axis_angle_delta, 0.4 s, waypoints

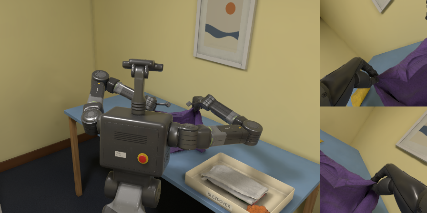R 592 -175 973, 43 20 -88, 79 38 47, 0, tips 14 43 124, 22 51 126, 8 52 128, -12 47 122, -28 49 109. L 499 62 973, 46 11 -88, -86 -21 -47, 0, tips 17 -42 125, 23 -52 126, 8 -50 126, -13 -47 122, -28 -49 109. Base. Camera -1107 -385 1721, 89 22 -40, 26 -97 3

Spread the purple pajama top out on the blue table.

right position: -2.3 -1.0 0.0; rotation: 0.06 0.75 0.66 0.2; thumb: 0.5 3.1 -1.6; index: -0.3 -1.9 -0.9; middle: -0.3 -1.3 -0.7; ring: 0.0 0.1 0.0; little: 0.0 0.0 0.0
left position: -2.4 -1.0 0.0; rotation: 0.44 0.86 0.27 0.1; thumb: 0.2 -3.4 -1.7; index: -0.4 1.8 -0.8; middle: -0.4 1.2 -0.6; ring: 0.0 0.0 0.0; little: 0.0 0.0 0.0
base: 2.1 0.9 0.0
